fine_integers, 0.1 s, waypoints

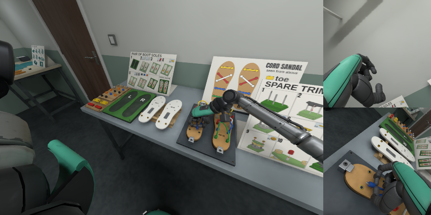R 529 73 29, -1 0 -100, -3 100 0, 0, tips 19 36 106, 24 51 108, 7 43 71, -9 40 63, -21 39 57. L 479 233 598, 76 0 -65, -65 0 -76, 15, tips 17 -26 106, 17 -68 108, 7 -43 74, -10 -40 66, -21 -39 59. Base. Head 28 33. Camera 131 41 463, 67 39 -63, 46 -89 -5
52880,7274,2916,513,-31356,-2,0,1923,3641,10613,2396,5148,10781,652,4333,7122,-949,4006,6290,-2093,3947,5712,47915,23323,59826,-17098,17130,-7869,1482,1718,-2585,10638,1700,-6823,10819,659,-4311,7407,-985,-4022,6610,-2147,-3876,5946,0,0,0,4812,5786

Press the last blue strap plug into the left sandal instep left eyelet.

52927,6938,4340,496,-31406,-63,55,1854,4444,10210,2089,4475,10340,653,4338,6715,-957,4001,5919,-1999,3951,5476,47868,23289,59783,-17066,17185,-7845,1473,1736,-2575,10652,1666,-6824,10810,659,-4337,7372,-994,-4028,6562,-2086,-3864,5928,-12,14,8,4721,5794
